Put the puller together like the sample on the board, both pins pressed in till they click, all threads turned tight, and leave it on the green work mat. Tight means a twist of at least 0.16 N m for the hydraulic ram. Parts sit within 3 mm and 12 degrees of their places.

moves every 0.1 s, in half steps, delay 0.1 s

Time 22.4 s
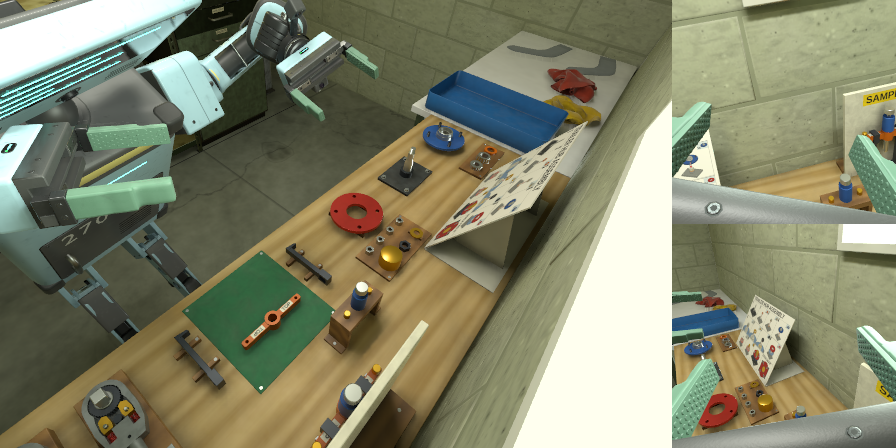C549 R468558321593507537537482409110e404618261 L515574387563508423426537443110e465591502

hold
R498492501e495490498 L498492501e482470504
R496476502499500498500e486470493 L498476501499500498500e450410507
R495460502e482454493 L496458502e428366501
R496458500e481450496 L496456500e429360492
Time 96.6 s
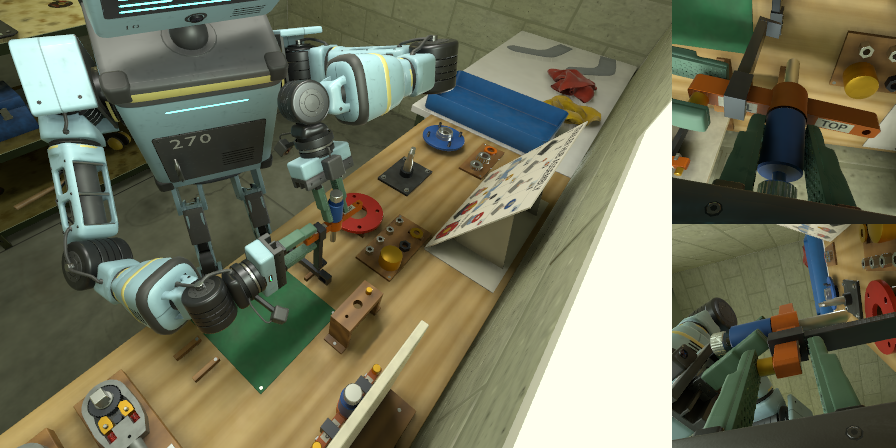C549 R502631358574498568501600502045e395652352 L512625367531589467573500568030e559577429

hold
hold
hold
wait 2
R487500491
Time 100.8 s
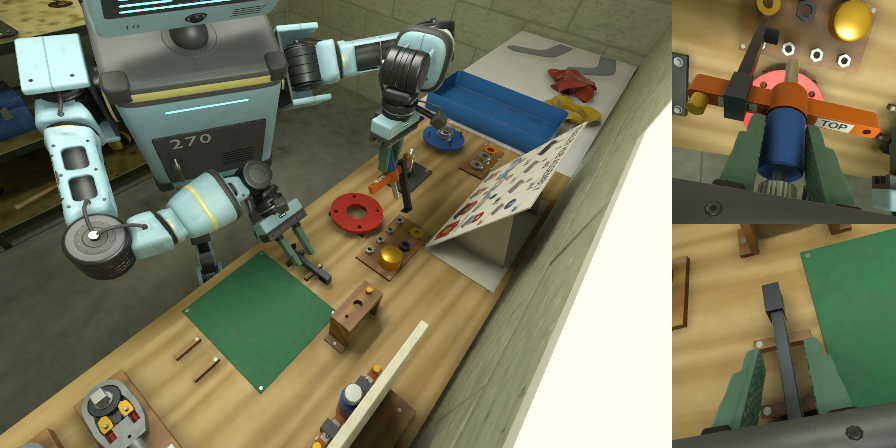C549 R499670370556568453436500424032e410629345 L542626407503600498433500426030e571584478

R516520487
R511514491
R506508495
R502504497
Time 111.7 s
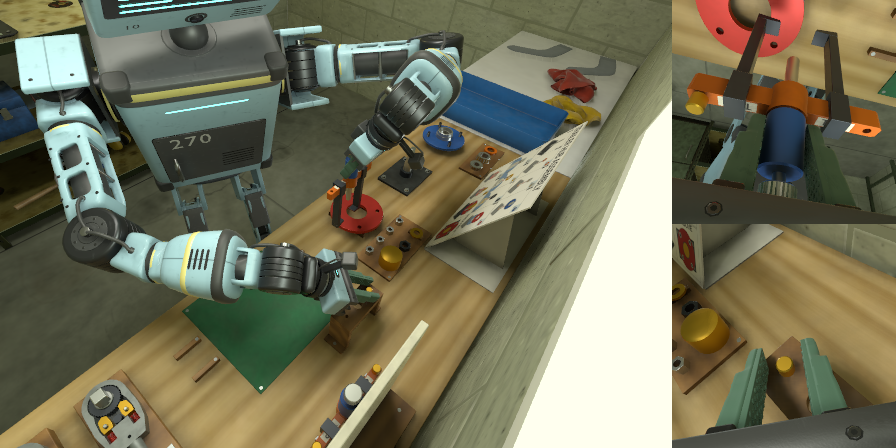C549 R533654343579558521526500403027e414624345 L520626401465589528437500423030e570583456

hold
hold
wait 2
R500490500
R499478502
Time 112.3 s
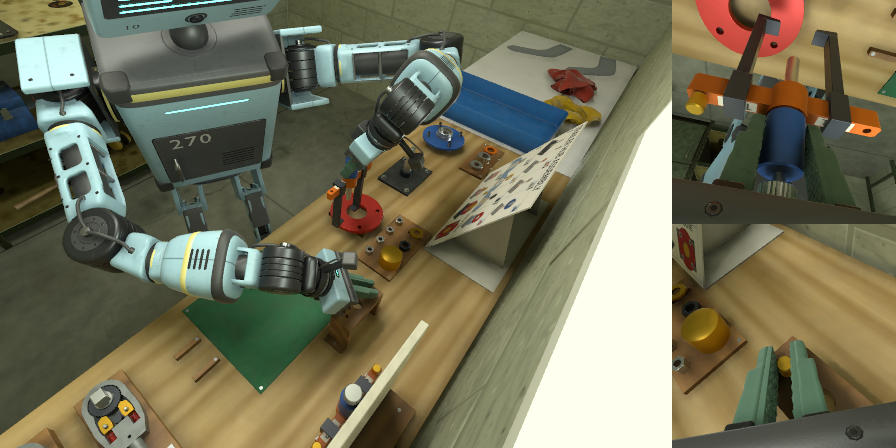C549 R533654343579558521526500403012e414624345 L520626401465589528437500423030e570583456

R494460508500496500500
R488444521500492500500
R475434544500482500500
R463436562498472499500
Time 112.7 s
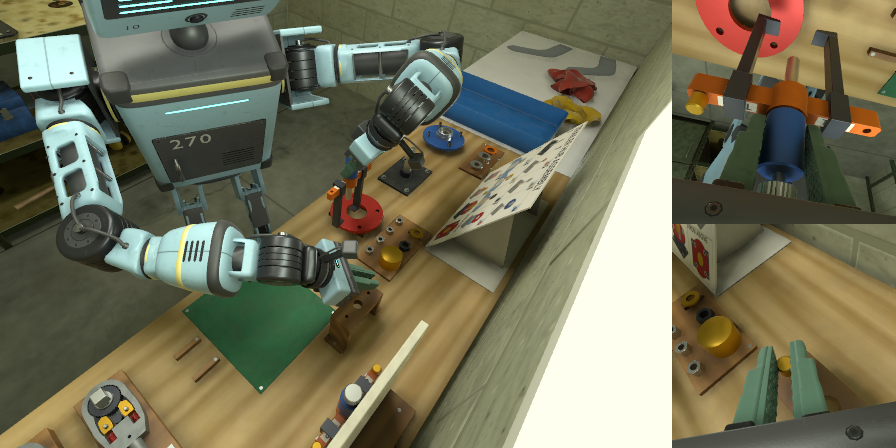C549 R532644346578558525530500405012e412619343 L520626401465589528437500423030e570583456

R454440578498466499500
R449442586499464502500
R449444589499462502500e488476489
R448446588499460502500
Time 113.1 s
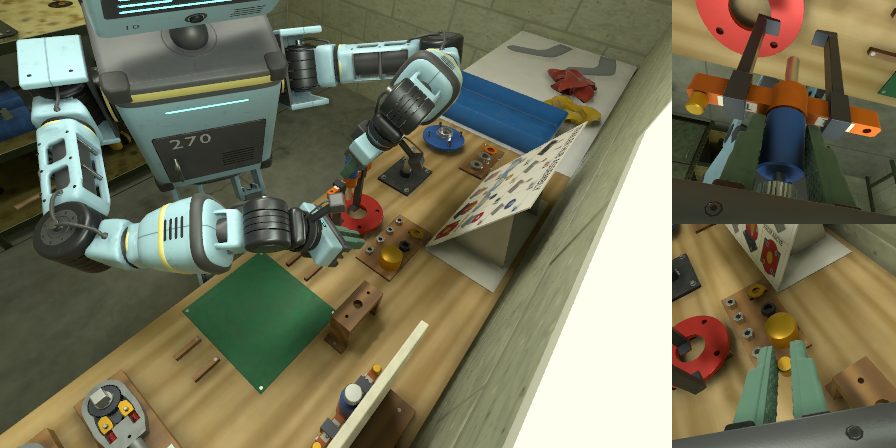C549 R522631363569558543553499415012e408615340 L520626401465589528437500423030e570584456

R450448587499462502500
R455454583500466500500
R472472573500472500500
R489490558500482500500
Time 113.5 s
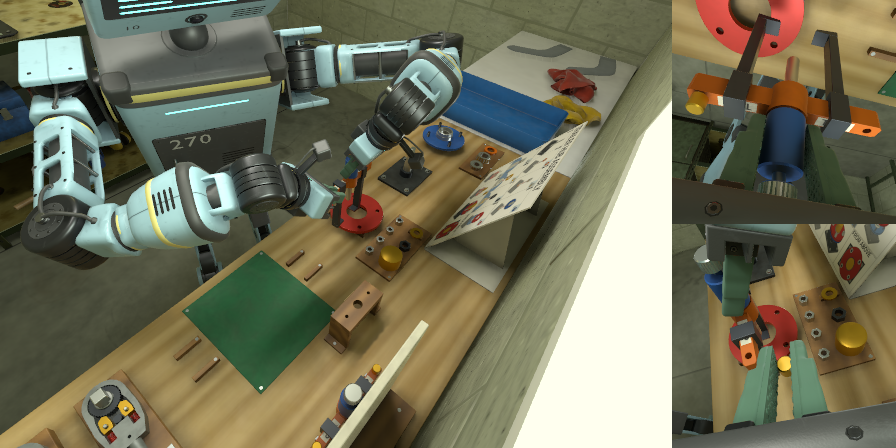C549 R512620381556559559573499432012e409612340 L520626401465589528437500423030e570584456

R503502538500490500500
R509508523
R506508509
hold
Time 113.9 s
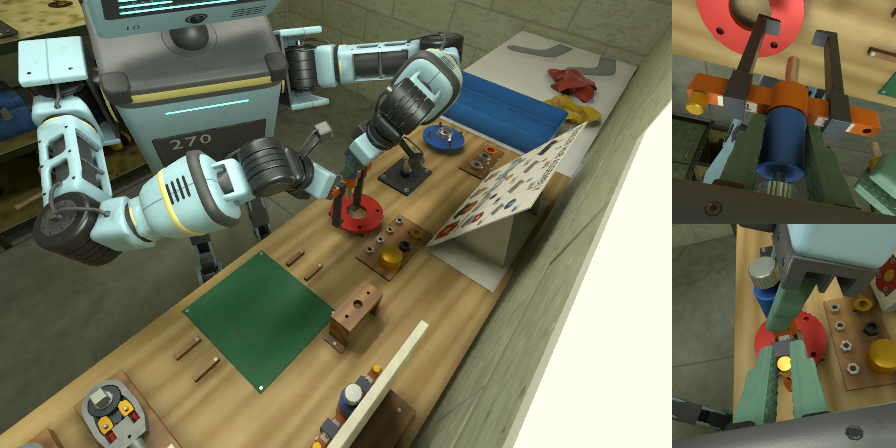C549 R513621389551559562578499437012e412612341 L520626401465589528437500423030e570584456

hold
hold
R499502502
R499504502
R497506501498500499500
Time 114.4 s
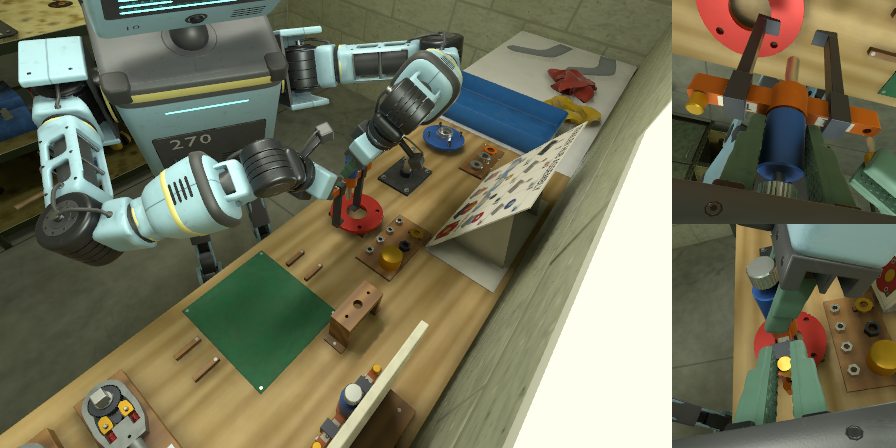C549 R513622389552559562578499437012e412613341 L520626401465589528437500423030e570584456

R497510501
R497514501
R497514501
R500514500
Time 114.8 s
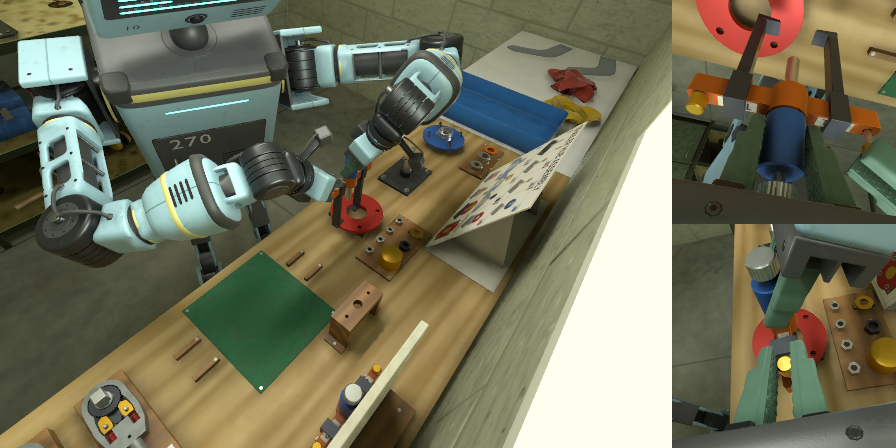C549 R512624389552559562578498437012e411614341 L520626401465589528437500423030e570584456

R500514500
R500512500
hold
L498488499498502503500
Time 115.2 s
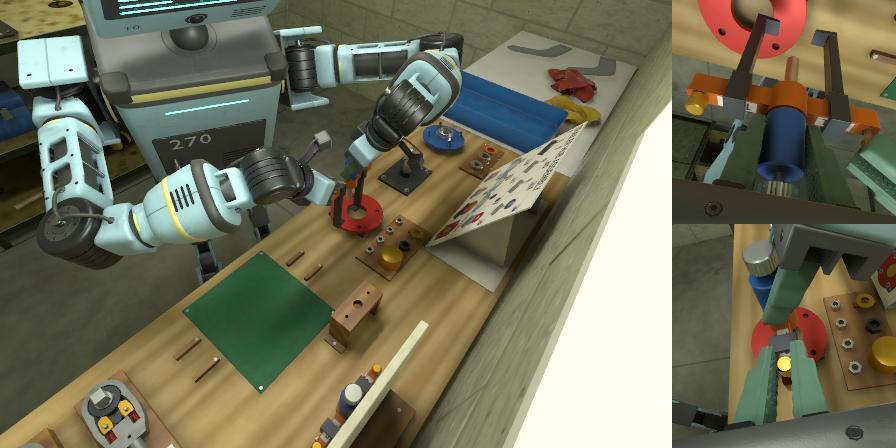C549 R512625389552558562578498437012e411615341 L520626401466589529437502422030e570584456

hold
hold
R498502499
R500500500497500501540
R500498500498500499540
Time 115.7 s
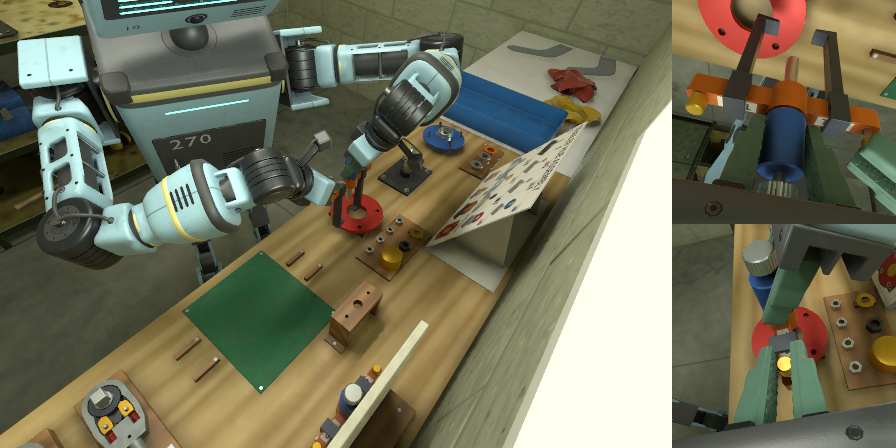C549 R512625389552559562578498437012e411615341 L520626401466589529436501423030e570583456

R500498500502502501540
R497496501510504507534
R497500501520508513500
R496508502536512522500
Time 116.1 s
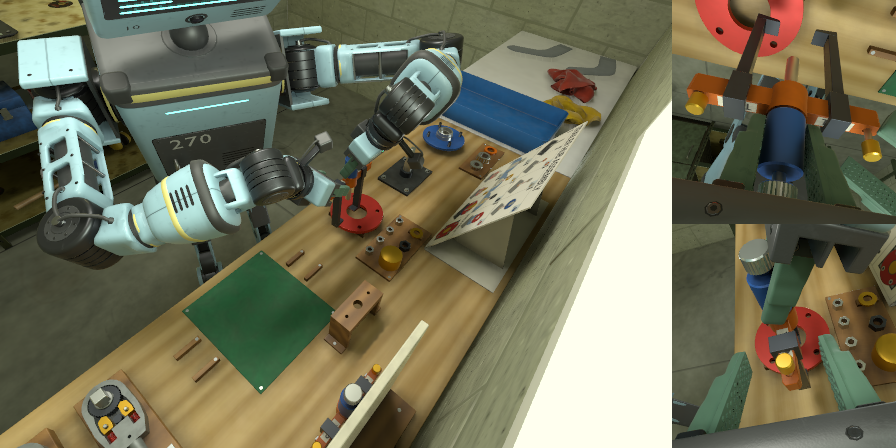C549 R512625389551557565575507435059e411616341 L520626401465589528436500423030e570584456

R496512502552518530500
R496512502560520536500
R497510501563522538500
R499508502565522539500
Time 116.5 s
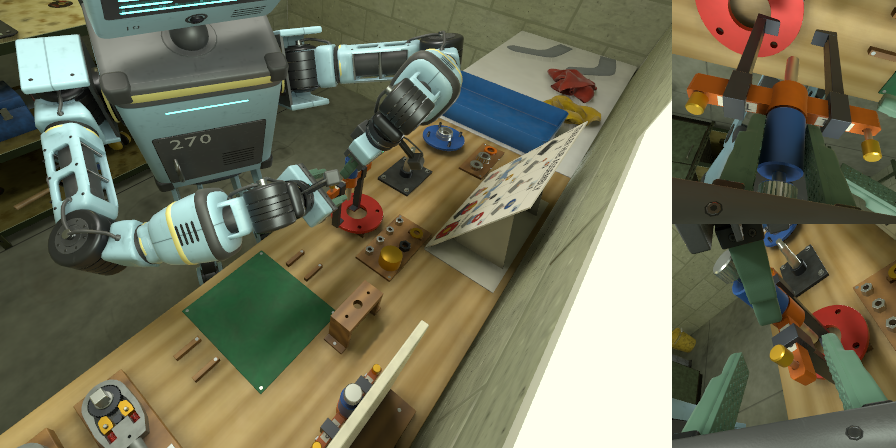C549 R511628389549538578557554438059e410626343 L520626401465589529436500423030e570584456

R502506501565522539500
R503506502562522540500
R503504502562522540500
R503504502562520537500
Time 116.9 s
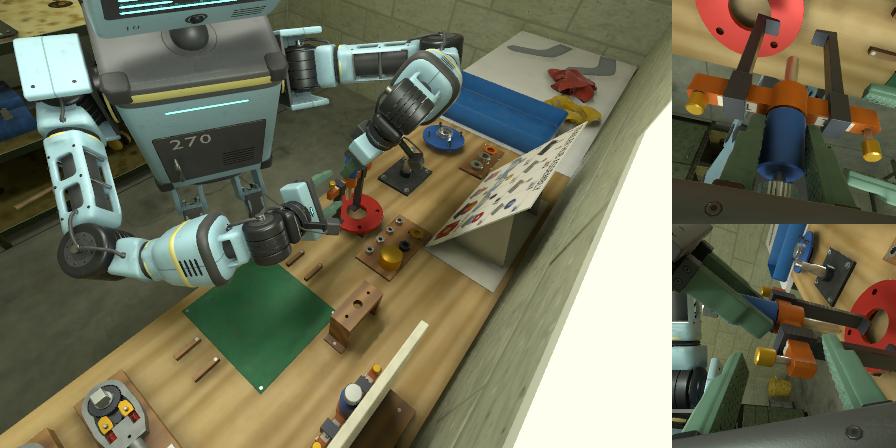C549 R512629390555514582526591468059e406636346 L520626401465589529436500423030e570584456

R503506499557518534500
R502504497542514526500
R501502498526510515460
R502504501512506508460
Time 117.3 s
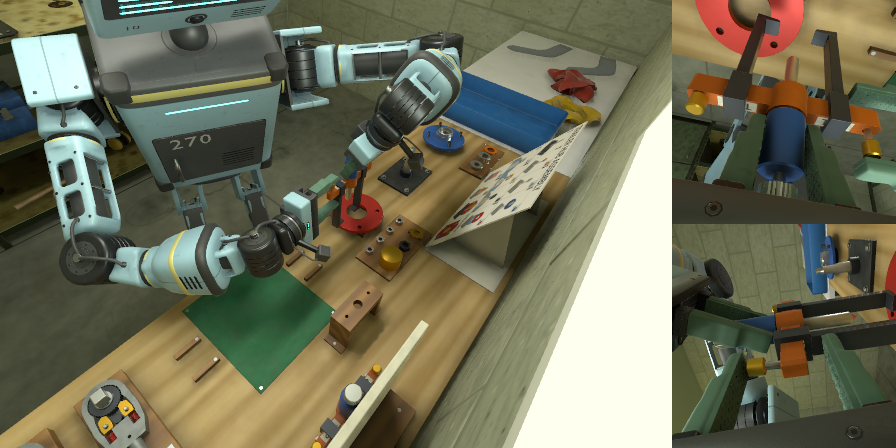C549 R513630389563499578504600498054e402643348 L520626401465589529436500423030e570584456

R500504500503502502460
R500510500500500500460
R500508500
hold
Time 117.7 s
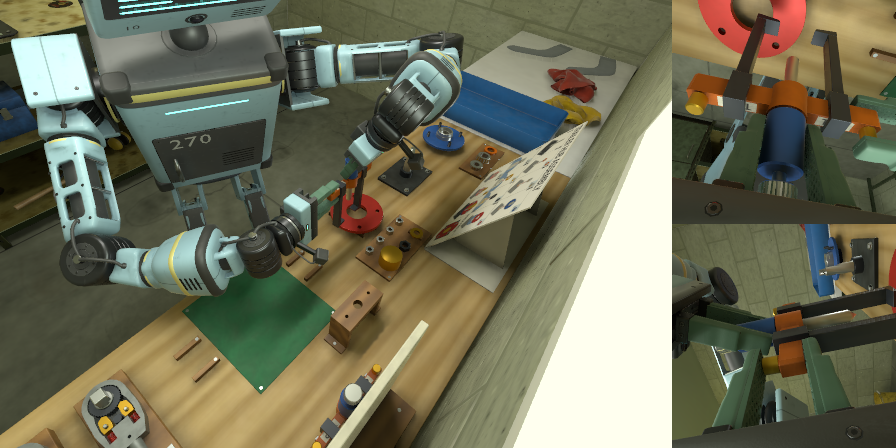C549 R513631389563497577503600500030e402643348 L520626401466589529437501423030e570583456

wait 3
R500506500
R500506500499500502515
R500504500
R498496499498500499500
